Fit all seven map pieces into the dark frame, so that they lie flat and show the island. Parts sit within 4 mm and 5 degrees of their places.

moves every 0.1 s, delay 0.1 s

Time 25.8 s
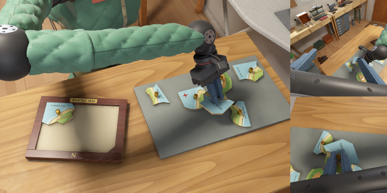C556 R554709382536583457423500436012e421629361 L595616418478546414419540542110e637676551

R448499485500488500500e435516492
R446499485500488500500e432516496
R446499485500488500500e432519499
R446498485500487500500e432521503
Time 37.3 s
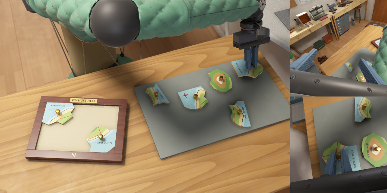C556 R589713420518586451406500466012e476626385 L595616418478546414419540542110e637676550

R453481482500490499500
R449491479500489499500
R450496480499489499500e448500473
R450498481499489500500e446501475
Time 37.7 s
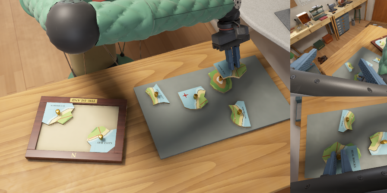C556 R569708412527585454413502452012e452622373 L595616418478546414419540542110e637676550

R449498481500488500500e442504476
R447499480500488499500e438509476
R447499480500489499500e436511479
R449499481500489499500e437513483
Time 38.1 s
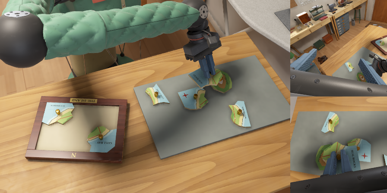C556 R548708404535584459422502437012e425624364 L595616418478546414419540542110e637676551

R450498481500489499500e433515485
R449498481499489499500e430517488
R448499481499489499500e427520492
R448499481500488499500e425523496
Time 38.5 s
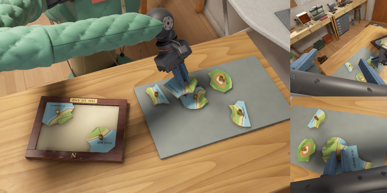C556 R529708397542583464432503427012e403628360 L595616418478546414419540542110e637676551

R448498481500488499500e424525501
R447498480500489499500e422527506
R449499481500489499500e424529511
R448499481500489499500e423533516
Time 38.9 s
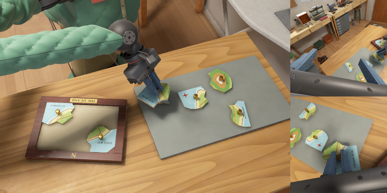C556 R505708387550582473447504415012e360640362 L595616418478546414419540542110e637676551

R448499481500489499500e426535521
R448499481501489499500e428538525
R449498481501488499500e433540529
R449499482500488499500e439542532
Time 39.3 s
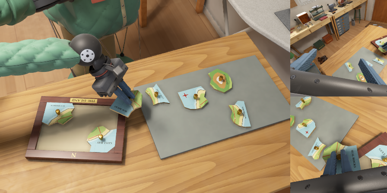C556 R486708380555582481460505409012e336652370 L595616418478546414419540542110e637676551

R448499481500488499500e442541536
R449498481500489499500
R449498482500489499500
R448499482500488499500
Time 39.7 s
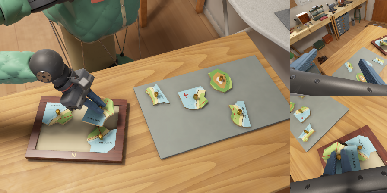C556 R465708372559580490476506403012e310669385 L595616418478546414419540542110e637676551

R449499482500488499500
R448499482500488500500
R449500483501489500500
R457506485501490500500
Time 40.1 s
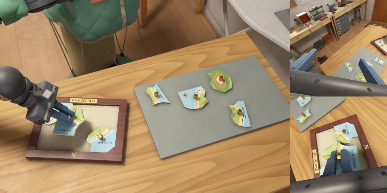C556 R443708364561579501493507401012e294686402 L594616418478546414419540542110e637676551

R465514488500492499500e490519519
R478517493500495500500e493514512
R490515497
R498509500
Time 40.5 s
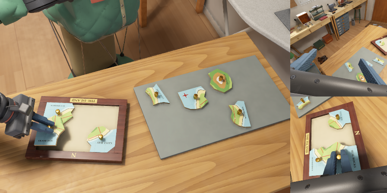C556 R430714359561579508502508400012e287695413 L594616417478547414419540542110e637676551

R500503502499499500500
hold
R500498502500500500500
R500498501
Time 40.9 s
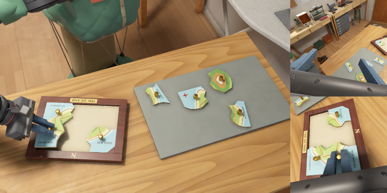C556 R430716359561579508503507400012e287696413 L594616418478547414419540542110e637676551

hold
R501500501
R501502501
R501503501
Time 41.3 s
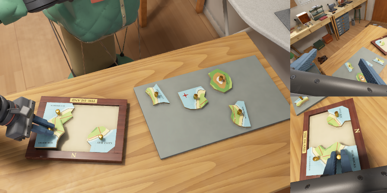C556 R430717359561579508503508400012e287696413 L594616417478547414419540542110e637676551

R500504501
R500503502
R500502502
R499500500
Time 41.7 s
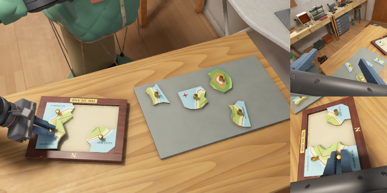C556 R430719359561579508503508400012e287696414 L594616418478547414419540542110e637676551

R498499499
R498499499499500501500
R498500499
R499501500498500503500
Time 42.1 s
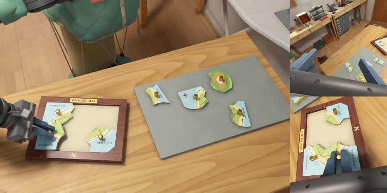C556 R429719359560579508503507400012e287696414 L594616418478546414419540542110e637676551

R499503500496501505500
R500505500495501507500
R500505500495500507500
R500504500497500505500
